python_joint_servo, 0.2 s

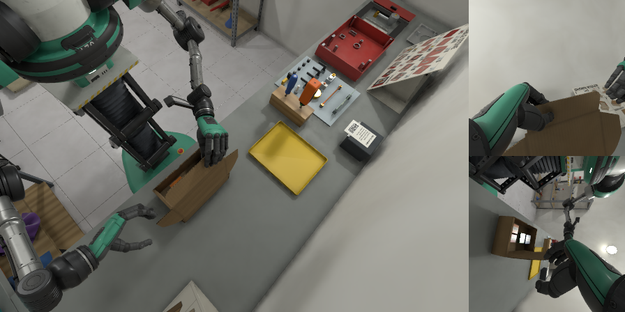R joints 32 38 -6 81 98 -98 -134, 505 -254 1065, 56 50 -66, -66 75 0, 48, tips 15 15 125, 21 78 125, 4 77 125, -12 78 122, -27 80 109. L joints 17 31 -40 110 -7 -13 67, 510 -17 1078, 50 -69 -52, -67 7 -73, 0, tips 17 -41 124, 21 -55 126, 4 -51 125, -12 -48 121, -28 -49 109. Torso joints 378. Base. Camera 682 -169 1673, -19 33 -92, 80 60 6
right.servo_j([0.550, 0.667, -0.107, 1.414, 1.702, -1.717, -2.335])
right.gripper.move(0.048)
right.move_thumb(0.015, 0.015, 0.125)
right.move_index(0.021, 0.078, 0.125)
right.move_middle(0.004, 0.077, 0.125)
right.move_ring(-0.012, 0.078, 0.122)
right.move_little(-0.027, 0.080, 0.109)
left.servo_j([0.304, 0.543, -0.699, 1.926, -0.125, -0.223, 1.163])
left.gripper.move(0.000)
left.move_thumb(0.017, -0.041, 0.124)
left.move_index(0.021, -0.055, 0.126)
left.move_middle(0.004, -0.051, 0.125)
left.move_ring(-0.012, -0.048, 0.121)
left.move_little(-0.028, -0.049, 0.109)
torso.move(0.378)
base.move(0.000, 0.000, 0.000)

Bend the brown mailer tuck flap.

right.servo_j([0.557, 0.665, -0.111, 1.404, 1.699, -1.718, -2.338])
right.move_middle(0.005, 0.078, 0.125)
right.move_ring(-0.012, 0.079, 0.122)
right.move_little(-0.028, 0.080, 0.109)
left.servo_j([0.183, 0.426, -0.596, 1.849, -0.266, -0.036, 1.096])
left.move_thumb(0.015, -0.054, 0.118)
left.move_index(0.020, -0.041, 0.121)
left.move_middle(0.004, -0.048, 0.123)
left.move_ring(-0.012, -0.046, 0.121)
left.move_little(-0.027, -0.049, 0.109)
